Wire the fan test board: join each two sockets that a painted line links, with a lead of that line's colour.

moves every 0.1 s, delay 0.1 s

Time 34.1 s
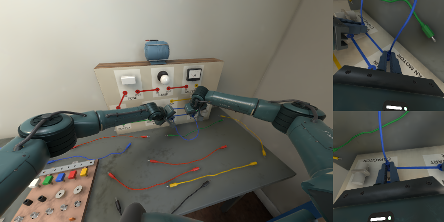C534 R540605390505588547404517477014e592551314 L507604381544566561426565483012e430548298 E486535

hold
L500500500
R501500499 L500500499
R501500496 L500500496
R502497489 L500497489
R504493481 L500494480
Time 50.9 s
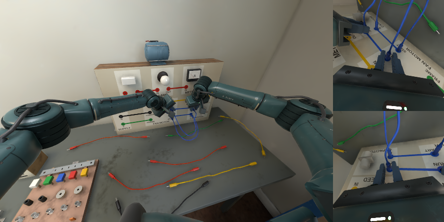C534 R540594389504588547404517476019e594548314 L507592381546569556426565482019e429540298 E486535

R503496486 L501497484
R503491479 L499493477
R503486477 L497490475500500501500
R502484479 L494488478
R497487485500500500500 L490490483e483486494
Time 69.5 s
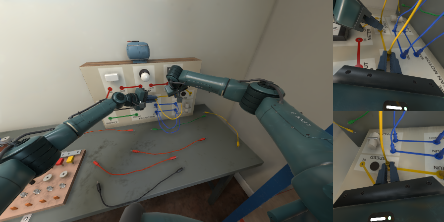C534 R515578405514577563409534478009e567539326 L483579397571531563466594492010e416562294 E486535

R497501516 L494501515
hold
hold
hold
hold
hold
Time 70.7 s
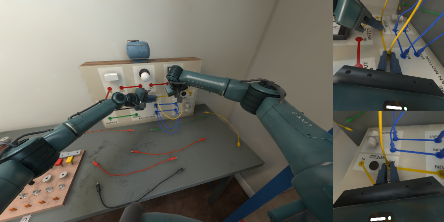C534 R516578404513576563409535478009e569539324 L484579395571530564467594492010e414562291 E486535

R500500499
hold
hold
L500499499
hold
hold
hold
L500499499
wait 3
R500500498499500500510 L500499499500500500510
L500499499500500500509
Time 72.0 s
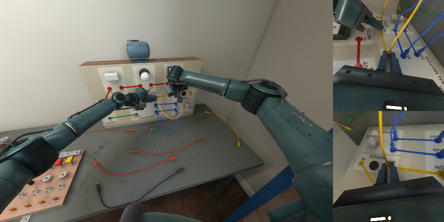C534 R516578404513576564409535477014e569539324 L484579395571530564467594492015e414562291 E486535

L500500500
hold
R501500499 L500501499
R501499496 L501500495
R501498492 L501500490
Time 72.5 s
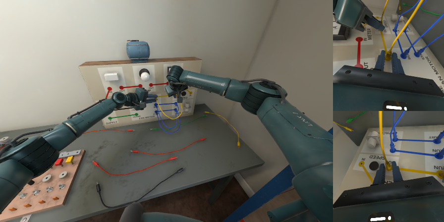C534 R516578403513576563409534477019e569539324 L484579394571531564467594492019e413562291 E486535

R502494484 L499498482
R502490477 L495497476
R501486477 L492495474
R498486480 L489494477500501501500
R495490484499500502500 L486496482500500503500
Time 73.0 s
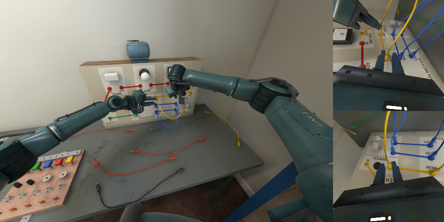C534 R516573394513576564409534477019e575536322 L482577384571530564467594492019e400558286 E486535

R490494485499500503500 L483498483499500506500
R483498479499501505500 L476498477498500510500e473468485
R476500471498500507500 L468498469498499515500e469458480
R470502464497500509500 L460498462498498518500
R467502459497500510500 L456498457497498521500
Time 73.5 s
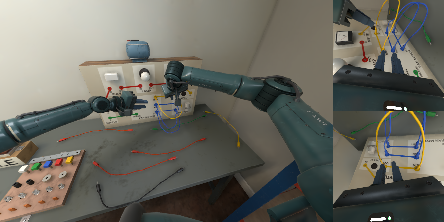C534 R506570380504579561406523477019e574536323 L466575369561546564447584489019e385541275 E486535

R466502457497500510500 L453498455496498522500
R466502457496500510500 L453498454496498522500
R465503458496500510500 L453499455496498522500e478481461
R466503458497500510500 L453499456497498523500e481484461
R466502458497500511500 L453499455497498523500e483488459
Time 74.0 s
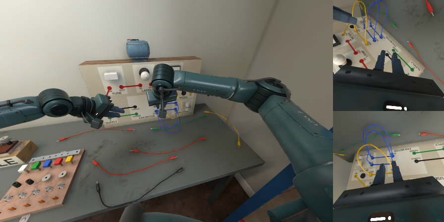C534 R487572357489581557403504476019e567538325 L441574345535569563419557483019e371530254 E486535

R466502458497500511500 L453499455496498522500e486492459
R467502460497500510500 L454498457496498521500
R470502463497500509500 L458499460496498520500
R476502470497500507500 L466499468497499517500
R483501479498500505500 L475499478498499512500
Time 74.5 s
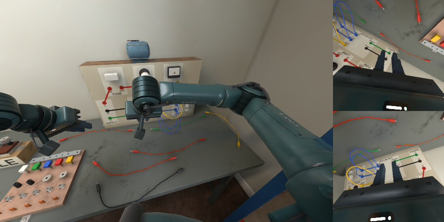C534 R471573338476581553404487477019e556541326 L420573325508579560406527478019e365529234 E486535

R490500489499500503500 L486500488498500507500
R495500495500500502500 L494500495499500504500
L498500498
hold
hold
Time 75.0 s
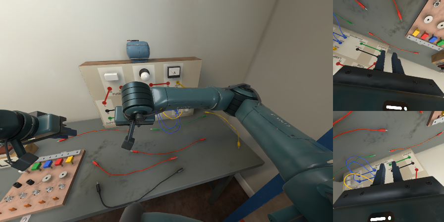C534 R467573334473580553404483477019e553542326 L414573320500581559404517477019e365530231 E486535

hold
B501502500
B505508500
B509515500
B514522500
B517528500
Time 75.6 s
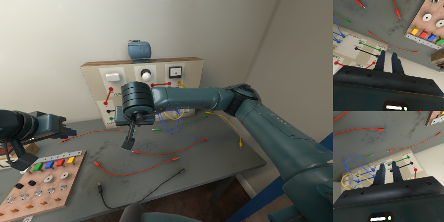C534 R467573334473580553404483477019e553542326 L414573320500581559404517477019e364530231 E486535

B520531500
B521533500
B521533500
B519532500
B517528500
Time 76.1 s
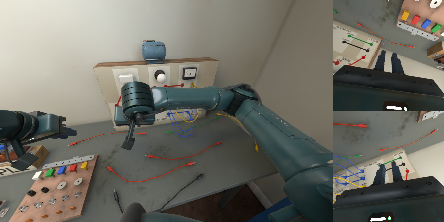C534 R468573334473580553404483477019e551542326 L414573320500581559404517477019e363530231 E486535

B514522499
B510515499
B505508500
hold
hold
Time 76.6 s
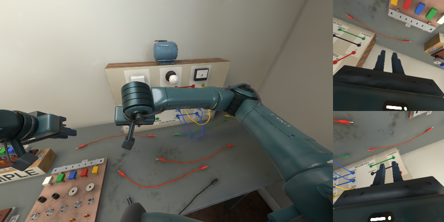C534 R468573334473581553404483477019e553542326 L414573320500581559404517477019e365530231 E486535

hold
hold
hold
R500501501 L500501500500499500500
R500502502 L499502501500497500500
R500505504500500499500 L496505503499492500500
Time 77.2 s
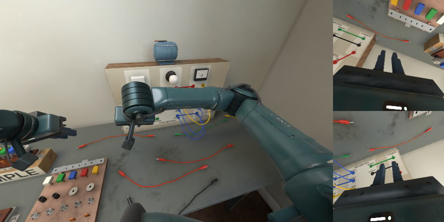C534 R467573334473580553404483477019e553542326 L414573321499581559405517475019e365530231 E486535

R499509508 L493508505498487501500
R499513512500500498500 L491511507498481501500
R499516515500500497500 L489514508498475501500
R498518516500500497500 L487517509497472501500
R498519517500500497500 L486518509496471501500e512493535
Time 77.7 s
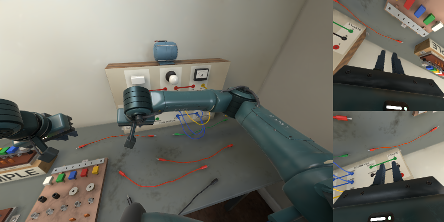C534 R467580340476582553404487477019e553545326 L409580324477583551420514441019e368528244 E486535

R498519517500500498500 L486518509496470500500e514495535
R498519517499500498500 L486517509497470500500e515497533
R498519517499500497500 L486517509496470499500
R498519517500500497500 L486517510496470499500
R498519517500500497500 L487518510497470499500
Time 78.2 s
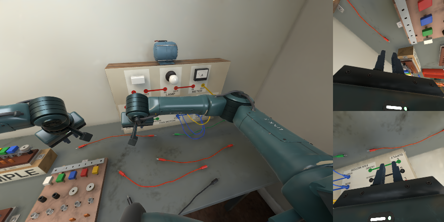C534 R466590349480583552403491477019e552548326 L402588329456585528459509409019e376527261 E486535

R498519517500500498500 L487518509497471499500
R498519517500499498500 L486517509497471498500
R498519517500499497500 L486517510498471497500e515508521
R498520517500500497500 L486517510498471497500
R498521517500500497500 L487517509498471497500
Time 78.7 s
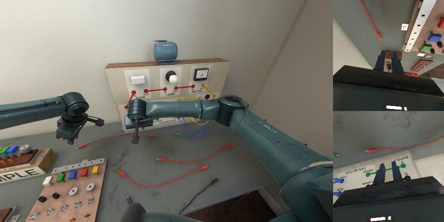C534 R465601359485584552403497476019e548552325 L394599334452588494518504402019e384533273 E486535

R498523515500500498500 L488516508498474497500
R499524513500500498500 L489514508499477498500
R499522510 L491510506499483499500
R499517507500500499500 L495506504500489499500
R500512502 L497503502500495499500
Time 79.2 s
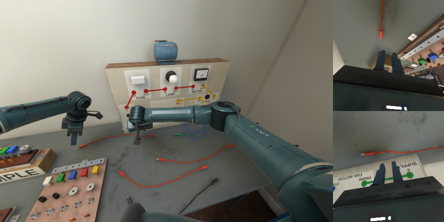C534 R465613365487585551403500476019e545557324 L389605338461589476553500415019e390539280 E486535

R500506501
R500502500 L500500500500500500500
R500501500
hold
hold
